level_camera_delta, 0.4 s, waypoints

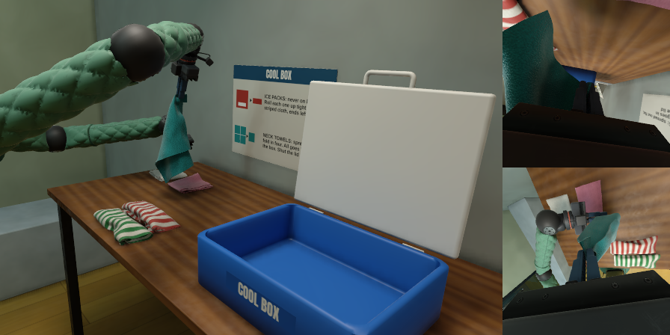R -253 121 1386, -23 94 26, 62 34 -71, 4. L -238 371 1411, 47 50 -73, 84 0 54, 4. Camera 525, 1 27 96, 100 -3 0

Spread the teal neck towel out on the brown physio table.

R495499499499500499502 L477489514504498503502
